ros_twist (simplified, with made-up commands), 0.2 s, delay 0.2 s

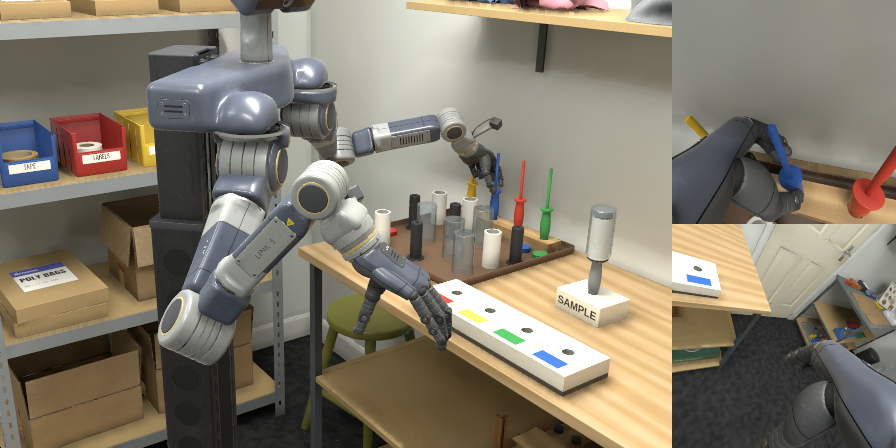R 363 -435 217, 0 0 -100, 100 0 0, 96, tips 15 -12 123, 21 106 124, 4 106 125, -13 107 122, -28 104 102. L 504 620 125, 41 -9 -91, -21 -98 0, 40, tips 15 -19 124, 23 -74 125, 6 -74 125, -10 -40 66, -21 -39 60. Base. Camera 454 -1413 731, -18 92 -34, 98 19 1

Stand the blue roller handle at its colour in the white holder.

right_twist: {linear: {x: 0.000, y: 0.000, z: 0.000}, angular: {x: 0.00, y: 0.00, z: 0.00}}
right_gripper: {position: 0.096}
right_thumb: {thumb_x: 0.000, thumb_y: 0.000, thumb_z: 0.000}
right_index: {index_x: 0.000, index_y: 0.000, index_z: 0.000}
right_middle: {middle_x: 0.000, middle_y: 0.000, middle_z: 0.000}
right_ring: {ring_x: 0.000, ring_y: 0.000, ring_z: 0.000}
right_little: {little_x: 0.000, little_y: 0.000, little_z: 0.000}
left_twist: {linear: {x: 0.000, y: 0.002, z: -0.059}, angular: {x: 0.00, y: 0.00, z: 0.00}}
left_gripper: {position: 0.025}
left_thumb: {thumb_x: 0.000, thumb_y: -0.008, thumb_z: 0.000}
left_index: {index_x: 0.000, index_y: 0.017, index_z: 0.000}
left_middle: {middle_x: 0.000, middle_y: 0.017, middle_z: 0.000}
left_ring: {ring_x: 0.000, ring_y: 0.000, ring_z: 0.000}
left_little: {little_x: 0.000, little_y: 0.000, little_z: 0.000}
cmd_vel: {linear: {x: 0.000, y: 0.000}, angular: {z: 0.00}}
